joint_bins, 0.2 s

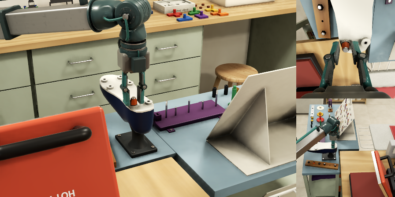R joints 49 100 239 239 0 -101 -134, 650 -698 171, 0 0 -100, 100 -9 0, 26. Torso joints 648. Base. Camera 215 -1620 667, 41 80 -44, 89 -46 1

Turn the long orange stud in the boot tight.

128 128 128 128 128 128 128 0 128 128 128 128
